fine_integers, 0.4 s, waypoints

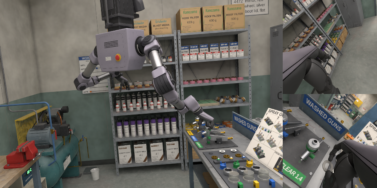R 216 -484 127, -2 2 -100, 68 -73 -3, 15, tips 15 25 109, 22 65 110, 5 44 63, -12 42 56, -27 39 52. L 400 362 363, 0 0 -100, -100 0 0, 96, tips 15 12 123, 26 -105 124, 5 -106 125, -16 -106 122, -40 -102 103. Base. Camera -1149 -1055 583, 78 62 -13, 61 -79 -8
21607,-48404,12680,-29033,-11367,134,1487,1548,2471,10888,2248,6468,11006,500,4446,6310,-1167,4177,5603,-2746,3889,5172,40044,36228,36262,-22214,22213,5,9600,1502,1198,12309,2592,-10542,12444,500,-10618,12530,-1611,-10633,12168,-3972,-10202,10319,0,0,0

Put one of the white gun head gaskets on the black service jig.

29223,-43309,16993,-28504,-12683,161,0,1648,3271,10587,2152,5698,10672,500,4450,6293,-1154,4182,5587,-2745,3986,5094,40069,36228,36280,-22209,22216,2,9600,1502,1196,12310,2592,-10541,12444,500,-10617,12530,-1612,-10633,12169,-3972,-10202,10319,5,10,-1
